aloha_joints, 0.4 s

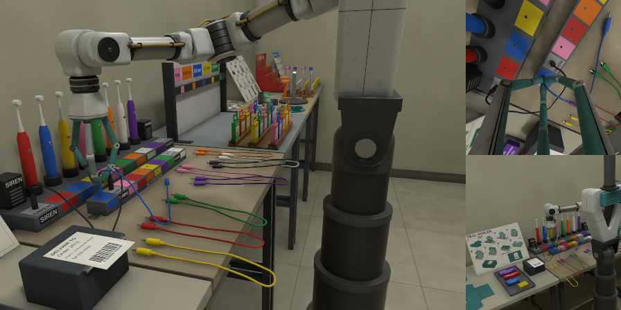R joints 67 22 -82 94 69 -91 -109, 575 -14 81, 0 0 -100, -100 1 0, 4, tips 0 -7 200, 8 4 200, -8 5 200. Torso joints 433. Base. Camera 45 644 391, 28 -91 -31, -96 -29 -1
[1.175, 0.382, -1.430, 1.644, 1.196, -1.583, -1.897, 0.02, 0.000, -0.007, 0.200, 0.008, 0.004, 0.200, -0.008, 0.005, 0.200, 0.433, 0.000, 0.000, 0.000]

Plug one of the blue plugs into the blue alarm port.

[1.173, 0.381, -1.431, 1.641, 1.194, -1.580, -1.899, 0.02, 0.000, 0.006, 0.195, -0.009, -0.005, 0.193, 0.009, -0.005, 0.193, 0.433, 0.000, 0.000, 0.000]
